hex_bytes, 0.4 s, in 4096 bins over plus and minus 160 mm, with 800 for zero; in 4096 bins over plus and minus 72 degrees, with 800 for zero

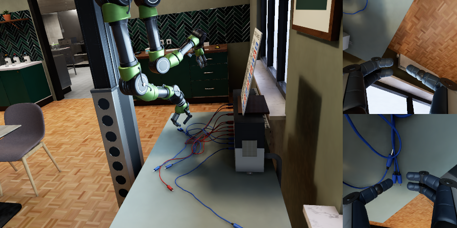R -10 627 1410, -12 99 6, -86 -8 -51, 25, tips 0 -22 130, 12 20 131, -12 21 131. L 177 359 1756, 15 99 2, -27 2 96, 24, tips 0 21 130, 12 -20 130, -12 -20 130. Base. Camera 679, -4 36 93, 99 11 0

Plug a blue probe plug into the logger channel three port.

8047F88258097FF7F7CDC8008008008008008008008008008017FB7FE800800800CF2800800800800800800800800800800800800
